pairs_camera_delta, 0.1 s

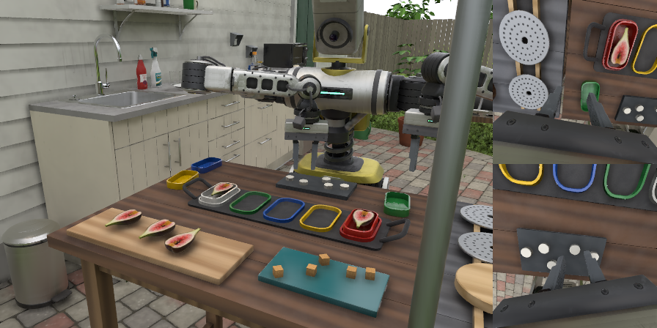R 158 2 1079, 0 95 31, -99 -5 14, 35. L 390 8 854, 0 95 31, -83 -18 54, 47. Base. Camera 407, 0 -95 -31

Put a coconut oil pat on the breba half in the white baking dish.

R: position x=+0 y=+9 z=+3 | L: position x=+0 y=+0 z=+0
